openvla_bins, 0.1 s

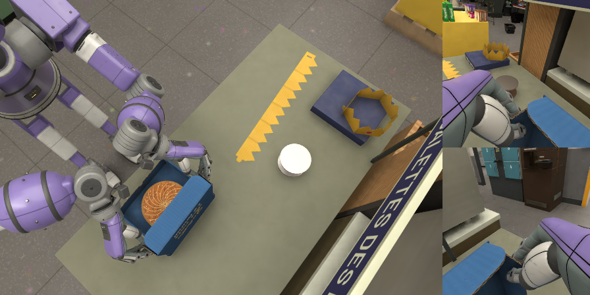R -184 252 755, 61 40 68, -25 92 -31, 0, tips 16 43 124, 21 55 125, 4 53 125, -13 46 121. L -49 81 812, 33 76 55, -86 49 -16, 0, tips 16 -40 123, 21 -53 125, 3 -50 125, -12 -45 120. Base. Camera 1018, 0 -32 -95

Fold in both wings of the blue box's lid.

127 127 129 129 126 122 0 127 119 132 128 133 130 128 130 129 127 129 128 127 128 129 128 130 134 0 128 135 131 128 123 130 128 126 130 128 128 128 128 128 128
